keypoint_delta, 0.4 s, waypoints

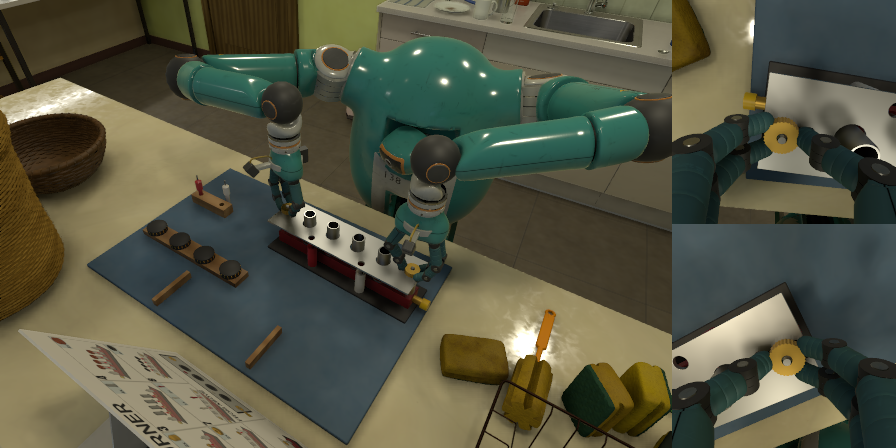R -86 573 683, 0 100 0, -52 0 86, 16, tips 0 -17 144, 12 18 146, -12 16 146. L 154 573 516, 0 100 0, -88 0 48, 16, tips 0 17 145, 12 -16 146, -12 -15 146. Base. Camera 683, 2 67 74, 100 -2 0

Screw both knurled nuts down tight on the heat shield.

R497499500475500509524500488t500530483i500473488m500476489 L501500502525499503473499497t500476488i500520491m500519491 B500500500
